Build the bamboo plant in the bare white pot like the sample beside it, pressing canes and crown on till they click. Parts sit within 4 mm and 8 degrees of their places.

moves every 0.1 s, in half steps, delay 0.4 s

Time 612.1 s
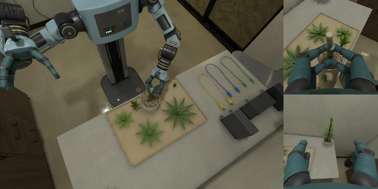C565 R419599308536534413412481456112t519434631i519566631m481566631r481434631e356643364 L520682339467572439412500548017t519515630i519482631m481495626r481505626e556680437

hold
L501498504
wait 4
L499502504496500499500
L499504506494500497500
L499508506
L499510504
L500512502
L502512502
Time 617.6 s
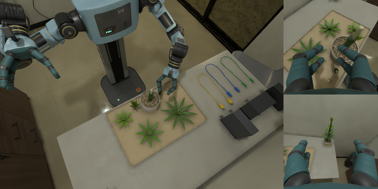C565 R419599308536534413412481456112t519434631i519566631m481566631r481434631e356643364 L539683339474572436408501539035t519525631i519474631m481475631r481525631e561678443

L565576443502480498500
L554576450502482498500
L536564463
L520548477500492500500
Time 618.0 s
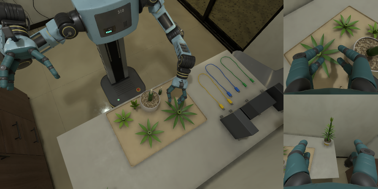C565 R419599308536534413412481456112t519434631i519566631m481566631r481434631e356643364 L554694329483573434403500525035t519525631i519474631m481475631r481525631e559678439

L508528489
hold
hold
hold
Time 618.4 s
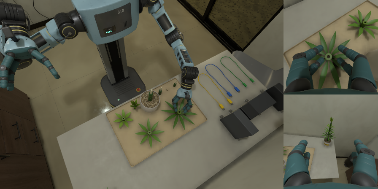C565 R419599308535534413412481456112t519434631i519566631m481566631r481434631e356643364 L563706320489574434401499516035t519525631i519474631m481475631r481525631e557677432

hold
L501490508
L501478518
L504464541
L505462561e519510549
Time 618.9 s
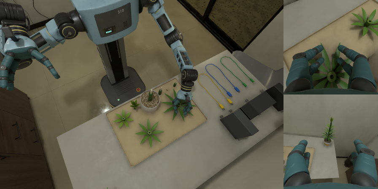C565 R419599308536534413412481456112t519434631i519566631m481566631r481434631e356643364 L564709319490574434401499515035t519525631i519474631m481475631r481525631e556677431

L506484570e515516559
L506514564e507518558
L504532541
L501534518
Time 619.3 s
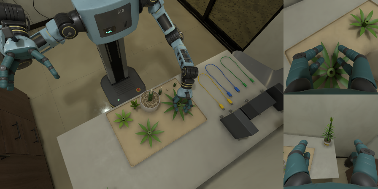C565 R419599308536534413412481456112t519434631i519566631m481566631r481434631e356643364 L564704325490574434401500515035t519525631i519474631m481475631r481525631e558678436

L499522504
hold
L500502502500500498500
hold
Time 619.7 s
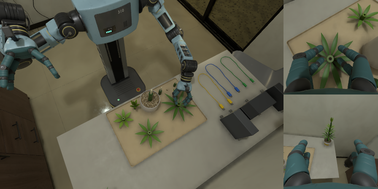C565 R419599309536534413412480456112t519434631i519566631m481566631r481434631e356643364 L565707333490574434401500515035t519525631i519474631m481475631r481525631e559680443

hold
hold
L500502500
L500506500
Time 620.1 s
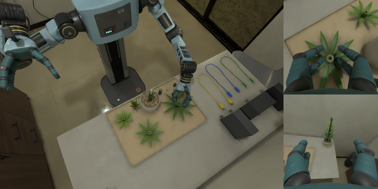C565 R419599308536534413412481456112t519434631i519566631m481566631r481434631e356643364 L565709332490574434401500515035t519525631i519474631m481475631r481525631e559680444

L500510498
L500510498
L500510498
L500510498
L500510498
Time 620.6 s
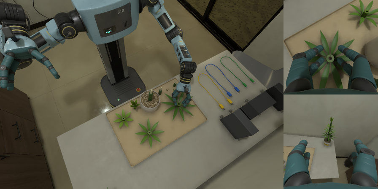C565 R419599308536534413412481456112t519434631i519566631m481566631r481434631e356643364 L565710332490574434401500515035t519525631i519474631m481475631r481525631e558680444

L500510500
L500510500
L500510500
hold
